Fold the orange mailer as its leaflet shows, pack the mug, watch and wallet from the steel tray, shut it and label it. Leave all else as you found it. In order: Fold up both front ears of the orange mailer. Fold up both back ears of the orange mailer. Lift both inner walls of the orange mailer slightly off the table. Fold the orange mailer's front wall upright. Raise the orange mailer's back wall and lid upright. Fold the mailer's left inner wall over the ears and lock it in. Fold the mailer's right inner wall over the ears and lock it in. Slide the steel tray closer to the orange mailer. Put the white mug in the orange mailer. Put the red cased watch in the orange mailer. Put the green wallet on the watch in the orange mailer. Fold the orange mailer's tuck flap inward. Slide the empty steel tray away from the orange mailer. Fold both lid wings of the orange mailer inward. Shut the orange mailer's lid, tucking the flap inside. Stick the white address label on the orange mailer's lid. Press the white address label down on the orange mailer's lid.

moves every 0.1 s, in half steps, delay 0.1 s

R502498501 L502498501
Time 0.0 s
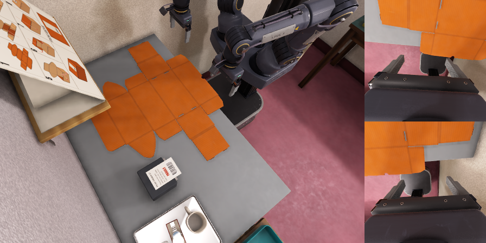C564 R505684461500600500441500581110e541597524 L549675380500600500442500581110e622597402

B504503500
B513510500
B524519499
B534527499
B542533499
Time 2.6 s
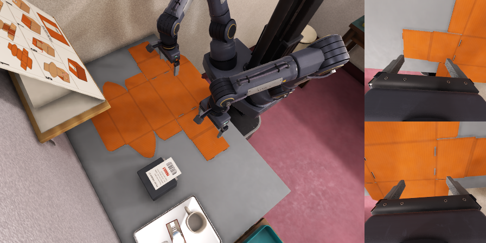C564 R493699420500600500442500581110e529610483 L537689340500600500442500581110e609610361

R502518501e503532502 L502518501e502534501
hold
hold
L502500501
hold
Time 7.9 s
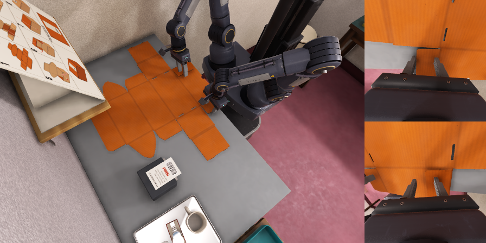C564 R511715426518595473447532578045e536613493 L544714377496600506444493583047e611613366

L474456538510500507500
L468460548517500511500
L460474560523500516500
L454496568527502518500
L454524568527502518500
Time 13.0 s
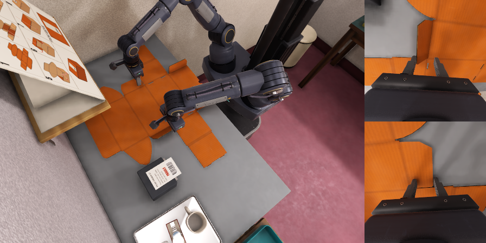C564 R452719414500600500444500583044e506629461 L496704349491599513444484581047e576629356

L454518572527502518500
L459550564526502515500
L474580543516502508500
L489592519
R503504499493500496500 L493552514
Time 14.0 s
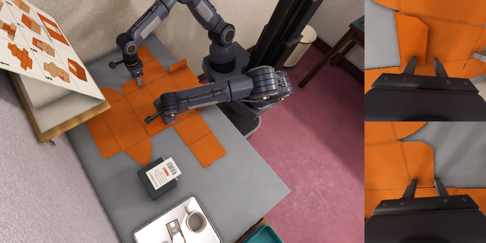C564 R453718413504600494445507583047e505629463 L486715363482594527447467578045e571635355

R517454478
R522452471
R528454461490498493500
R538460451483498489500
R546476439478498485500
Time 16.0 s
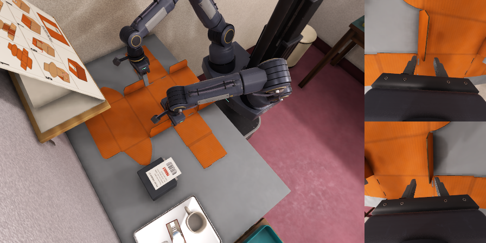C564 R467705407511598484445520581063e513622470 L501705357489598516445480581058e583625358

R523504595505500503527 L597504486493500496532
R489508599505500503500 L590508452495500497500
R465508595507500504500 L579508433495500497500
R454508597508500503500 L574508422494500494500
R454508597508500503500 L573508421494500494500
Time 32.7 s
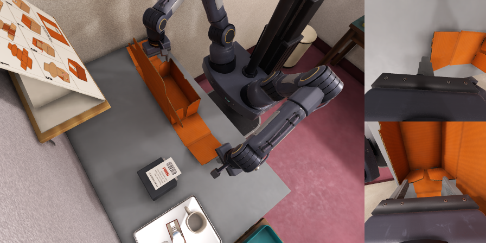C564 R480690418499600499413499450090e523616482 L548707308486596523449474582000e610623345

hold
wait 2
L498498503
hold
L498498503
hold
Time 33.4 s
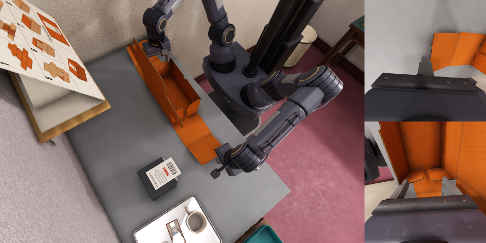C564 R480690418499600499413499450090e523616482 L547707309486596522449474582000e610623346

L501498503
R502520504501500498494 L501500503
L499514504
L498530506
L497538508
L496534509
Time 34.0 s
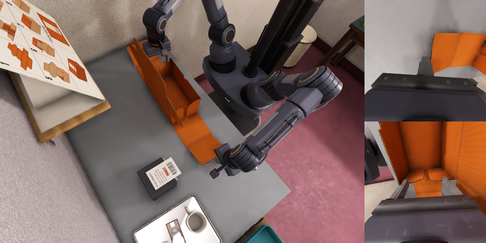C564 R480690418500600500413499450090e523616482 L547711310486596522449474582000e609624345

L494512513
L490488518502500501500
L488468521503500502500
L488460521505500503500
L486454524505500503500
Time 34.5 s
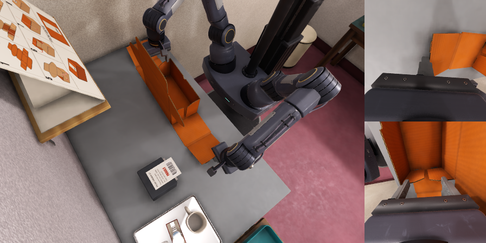C564 R480691418500600500413500451084e523616482 L545710313485596524450472582000e609623346

L484450528507500504514
L482446531508500506500
L478442536508500506540
L475440541510500507500
L470442548513500506540
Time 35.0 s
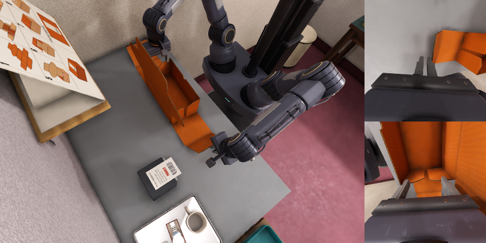C564 R480691418500600500413500451084e523616482 L540696321481593530451464580023e611620350

L465444556514500507540
L462448564513500509540
L457458570508500506540
L453468577505500503527
L452480579
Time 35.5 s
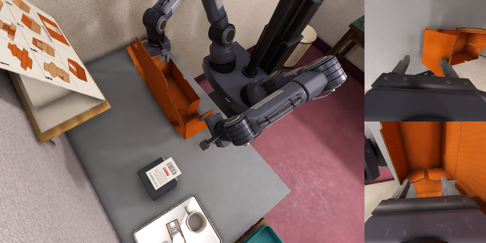C564 R480691418500600500413500451084e523616482 L530683337476589540453454575095e611618353

L453490577
L453500577
L454508575
L456516572
L461522565
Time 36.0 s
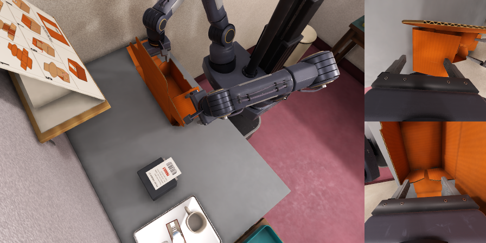C564 R480691418500600500413500451084e523616482 L517682358475588540453453575100e605618356

L464526560
L471526550
L483516532
hold
hold
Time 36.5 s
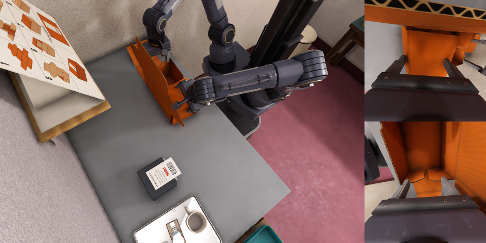C564 R480691418500600500413500451084e523616482 L510687370475588540453453575101e600618357

hold
L502504497500500500484
L506508492500500500468
L506508487
L505506489498500499460
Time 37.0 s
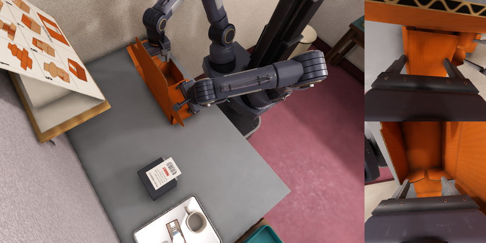C564 R480691418500600500413500451084e523616482 L511689368475588540454453575090e600618356

L504506491498500499462
L505506489500500500460
L505506489
L504506491496500499500
L501506498486500493500
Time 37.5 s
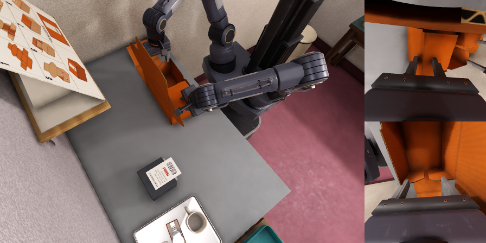C564 R480691418500600500413500451084e523616482 L512691365476589540453454575037e601619356

L499508502474500485500
L498510503467500480500
L498512503466500479500
L499520502466500479500
L501528503466500479495
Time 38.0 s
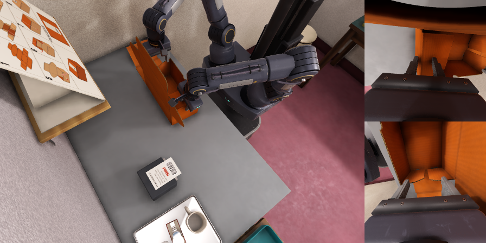C564 R480691418500600500413500451084e523616482 L512693365491599514449484584036e593618362

L503542499475500483500
L504552498485500490486
L506560494493500496500e480512494
L504568498497500498500e482514488
L505558496
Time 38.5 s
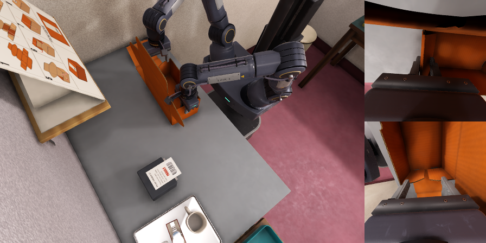C564 R480691418500600500413500451084e523616482 L512705364500600500448500585023e586620364

L506534494500500500490
L506518494
L503514499
L502516501
L502518501
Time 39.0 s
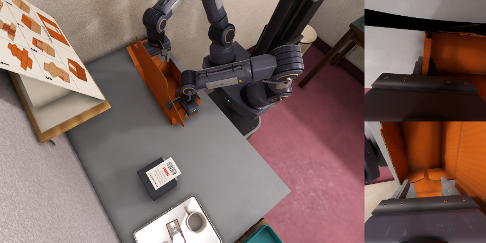C564 R480691418500600500413500451084e523616482 L513710363499600500448500585014e585621363

L502516501501500498500
L502514501501500498494
hold
hold
hold
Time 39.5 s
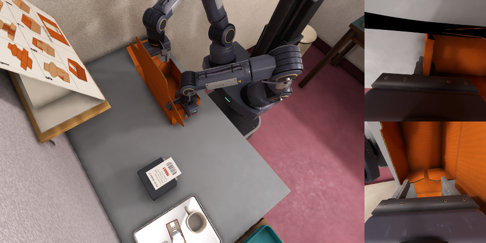C564 R480691418500600500413500451084e523616482 L513710363500600499447501585009e585621363

hold
L501516503
L501520503
L502526501
L502530501500500500505
L502534501
L502536501
L502536501
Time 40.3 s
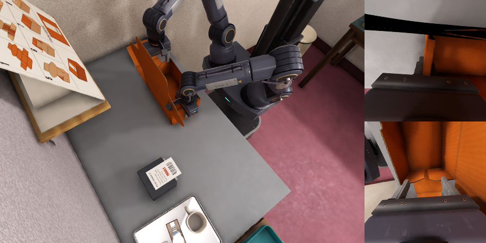C564 R480691418500600500413500451084e523616481 L513710363500600499448500585009e585621363

L502538501501500498504
L503534499500500500497
L503536499
hold
hold
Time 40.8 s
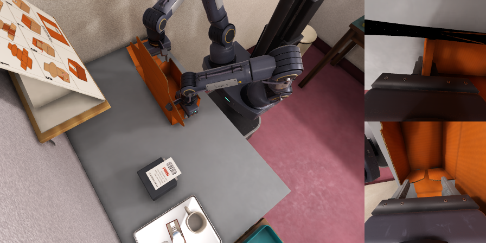C564 R480691418500600500413500451084e523616481 L513711363499600500448500585012e585621363

hold
hold
R499520502500500500527 L503518502
R499514502 L504502505501500498496
R499486502 L504500505
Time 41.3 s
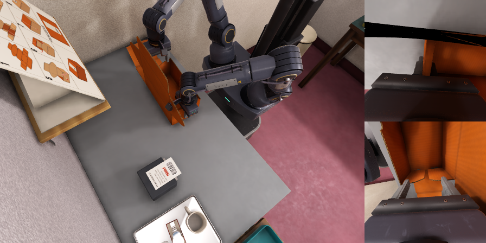C564 R480691418500600500413500451083e523616482 L513711363500600499448500585010e585621363

R498456503500502500500 L503498507
R496448509499514497500
R495468518499528494500 L504498501
R488492528499536494500 L518500483500498500500
R487510534499536494500 L533500465500496500500
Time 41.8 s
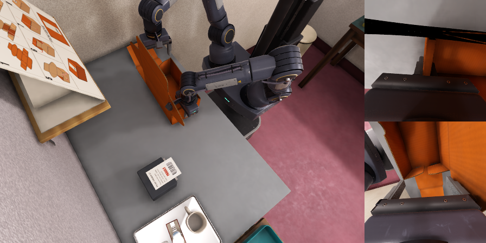C564 R478683422504600499406503466110e525616483 L514711362500600500447500585009e586620363

R484518538499536494500 L543500454500494500500
R485518536499534494500 L542500451500494500500
R484518538497534493500 L542500451500494500500
R484518535497534493500 L542500456500496500500
R483518537500536493500 L542498456500494500500
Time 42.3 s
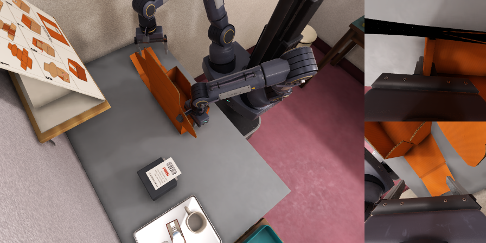C564 R473687432509600495400509498110e525616487 L525711349500600500443500582009e596618359

R484518535500536493460 L539498456
R484518535499534494460 L525500474
R485520536499534494460 L510500492500498500500
R485520536497534493500
R482520534497534493460
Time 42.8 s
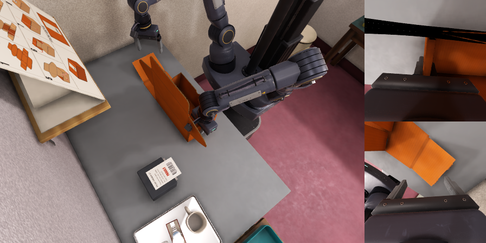C564 R469693441513599491406515530085e525616489 L531711343500600500441500581009e600618358

R479520532500536493460
R479522527500536493460
R477526523499536494460
R474528517499534494460
R473530508497534493473
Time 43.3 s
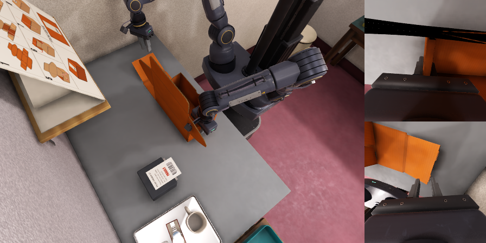C564 R462699448515598485422521559013e521618488 L531711343500600500441500581009e600618358

R470530502497534493500
R469528499499534494500
R473528497499534494500
R485516497499520497500
hold
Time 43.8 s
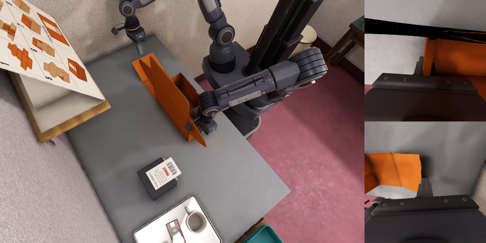C564 R455707448515597479443526578000e515621486 L530711343500600500441500581009e600618358

hold
R502498501500500500500
hold
R503500499
hold
L503500499
R502498501 L504500498
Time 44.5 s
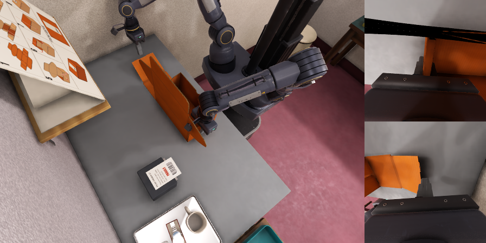C564 R455707447515597479443526578000e515621486 L531711343500600500441500581009e600618358

hold
hold
hold
R504516501
R506532499
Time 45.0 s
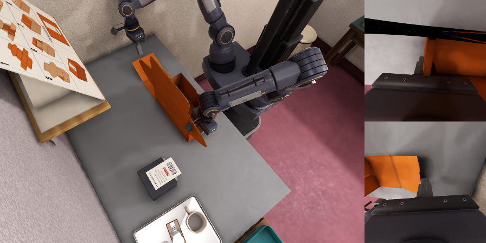C564 R455708448515597479443526578000e514622486 L531711343500600500441500581009e600618358

R506540499
R507536497
R510514492
R513490485498500499500
R514468483497500498500
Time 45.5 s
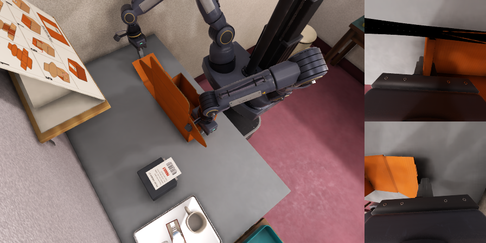C564 R457714446516596479443527578000e513622485 L531711343500600500441500581009e600618358

R516458484495500497500
R518450481493500496500
R518448476493500496514
R521444473493500496500
R526440469492500494539
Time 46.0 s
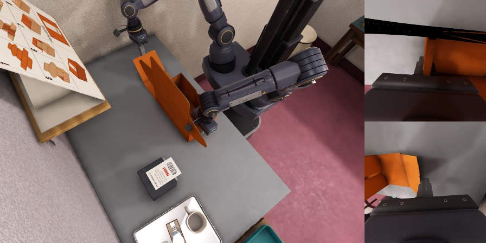C564 R461701440519594474445533577000e517620486 L531711343500600500441500581009e600618358

R530442462490500493500
R535442456488498492540
R540442448487498491540
R544448443488500489540
R550458437491500492540
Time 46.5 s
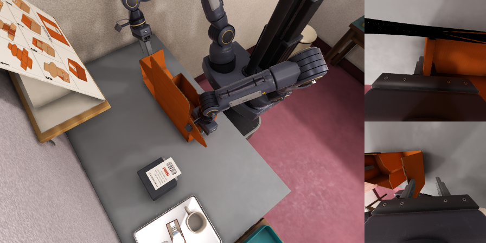C564 R470686427526590464447544572068e522617487 L531711343500600500441500581009e600618358

R555466429495500497532
R556478427
R556488427
R555498429
R554508430
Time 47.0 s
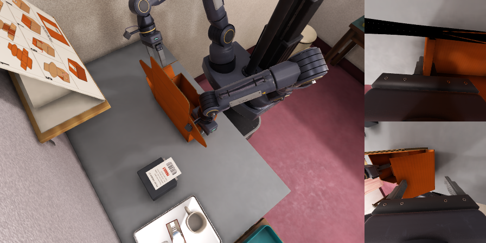C564 R485681408528588462448547572100e524616483 L531711343500600500441500581009e600618358

R551516435
R547520440
R543524447
R535526456
R522516474
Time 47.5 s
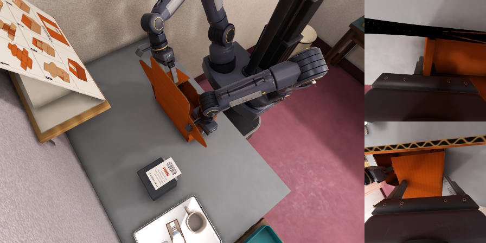C564 R496687392528588462448547572100e523616477 L531711343500600500441500581009e600617358

R508506491
hold
hold
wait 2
R498502506500500500484
R496506509500500500468
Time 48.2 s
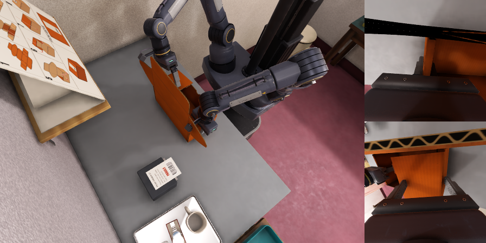C564 R497688391528588462448547571100e522616477 L531711343500600500441500581009e600618358

R495508511
R493508510500500500460
R493506510500500500460
R496506509500500500460
R496506509500500500469
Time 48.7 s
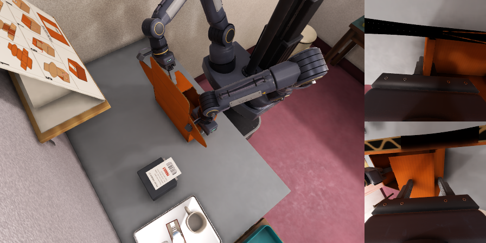C564 R495690393528588462448547571052e522617477 L531711343500600500441500581009e600618358

R496506509503500502500
R498506506514500512500
R503508499525500520500
R504510498530500523500
R503512499532500524500
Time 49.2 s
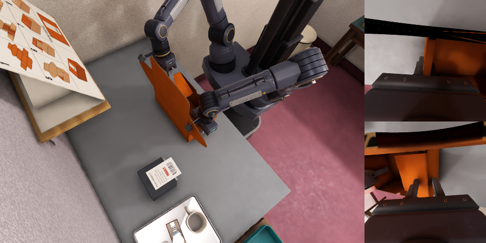C564 R494692394517595476444530577035e523616473 L531711343500600500441500581009e600618358

R503520499532500524500
R503528499532502521495
R501542503523500516500
R498552506514500512486
R496556509508500506500
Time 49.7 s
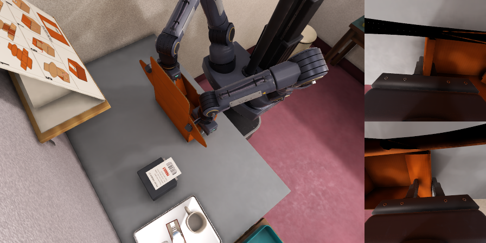C564 R494700395501600498442502581024e524616464 L531711343500600500441500581009e600617358

R499560509
R496552509
R496530509500500500490
R497514508
R499512504
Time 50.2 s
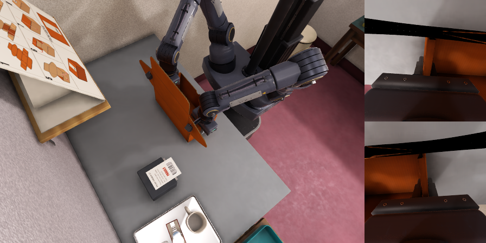C564 R493709396500600500441500581013e522618461 L531711343500600500441500581009e600618358

R499514504
R501516503
hold
R501512503500500500496
hold
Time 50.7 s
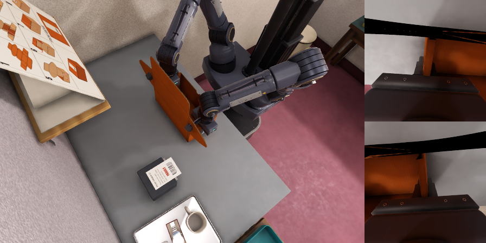C564 R493710396500600500441500581012e522618461 L531711343500600500441500581009e600618358

R501510503500500500496
hold
hold
hold
R502510501
R502514501500500500497
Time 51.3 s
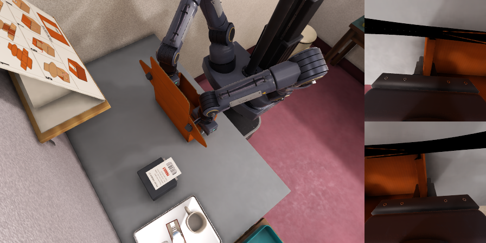C564 R493710396500600500441500581009e522618461 L531711343500600500441500581009e600618358

R501518503
R501524503
R499530504500500500505
R499532504
R499534504
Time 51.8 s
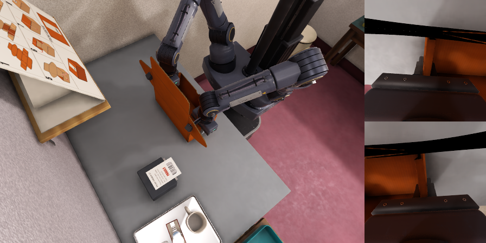C564 R493710396500600500441500581009e522618461 L531711343500600500441500581009e599618358

R499536504
R499534504
R499536504500500500497
hold
R499536504
hold
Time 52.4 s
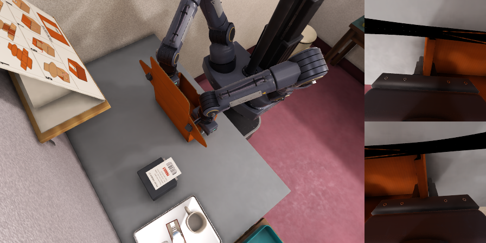C564 R493711396500600500441500581011e521618460 L531711343500600500441500581009e599618358

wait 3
R499526504500500500505
R501516503
R501504503
R502496501
R502496501
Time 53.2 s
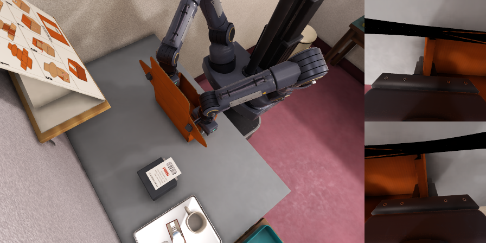C564 R493710396500600500441500581016e522618461 L531711343500600500441500581009e600618358

R503498502500500500496
R503506502 L502500501
R502510501
R502510501
R501510503
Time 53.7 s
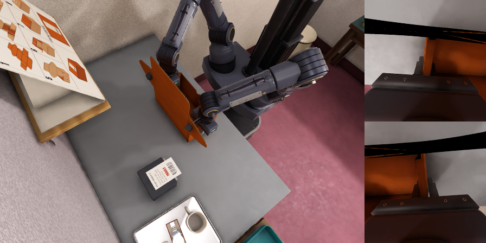C564 R493710396500600500441500581012e522618461 L531711343500600500441500581009e600618358

R501510503500500500488
hold
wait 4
R501514503
R501520503
R499526504
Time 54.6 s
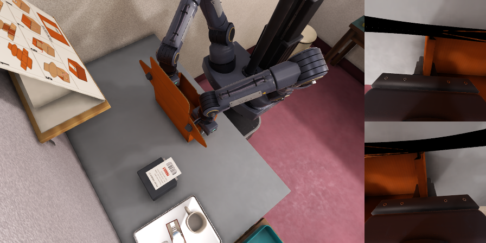C564 R493711396500600500441500581009e522618461 L531711343500600500441500581009e600618358

R499530504500500500510e486510495
R499532504
R499534504
R499536504
R499534504
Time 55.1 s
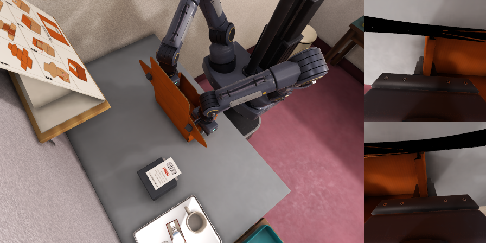C564 R493711396500600499441500581019e521619461 L531711343500600500441500581009e599618358

R501536506501502498492
hold
R500538507
hold
hold
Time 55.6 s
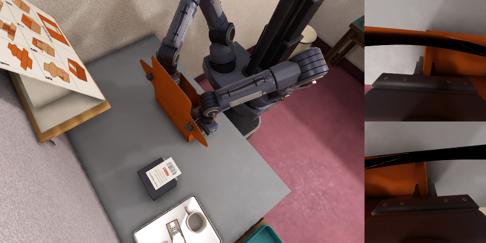C564 R493711396499600499441501581011e521619461 L531711343500600500441500581009e599618358

hold
hold
R501510503503502499519 L502492501500500500521
R500486500 L502484501
R500476500 L502478501
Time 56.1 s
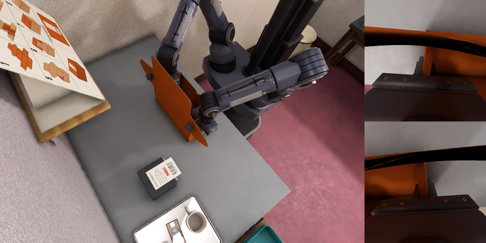C564 R493711396500600500441500581011e521619461 L531710343500600499441501581009e600618359

R502466501498500499500 L502470504
R502440501 L502440504
R502412501 L502408501
R502398501501494503500 L507394493
R499408504502486504500 L517404478
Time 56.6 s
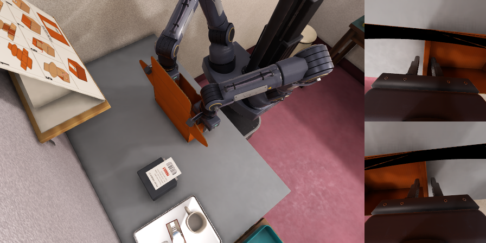C564 R493695396500600500441500581030e525616466 L531694343499600500441500581030e606615361

R496428507504478508500 L536436450
R496446509506470509500 L556472427
R495456511505466511500 L564496415497502505500
R491456513505464511500 L564504413493502510500
R490456518505464511500 L552510409491502513500
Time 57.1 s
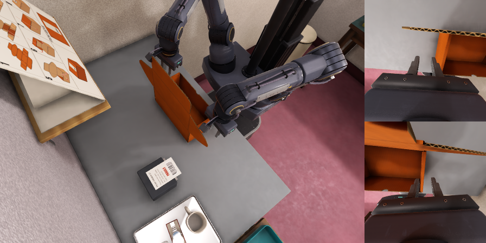C564 R491678398492600503423492564030e527614469 L543683326497600498442499581030e616614361

R488458518505464511500 L532514403489502512500
R488460518505466511500 L493516406489502512500
R488458518505464511500 L457520410489504512500
R487458520507464512500 L436522416491504513500
R487458520505466511500 L428520420490502515500
